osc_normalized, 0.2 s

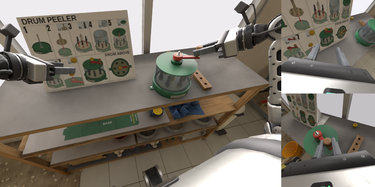R 414 -392 180, 69 46 -56, 55 -83 0, 24. L 532 83 156, 52 -63 -57, -77 -64 0, 52. Base. Head -23 49. Camera 111 -30 416, 60 -25 -76, -39 -92 0

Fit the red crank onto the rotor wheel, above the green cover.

[0.091, -0.023, 0.000, 0.000, 0.000, 0.000, 0.64, 0.000, 0.000, 0.000, 0.000, 0.000, 0.000, 0.06, 0.000, 0.000, 0.000, 0.000, 0.000]
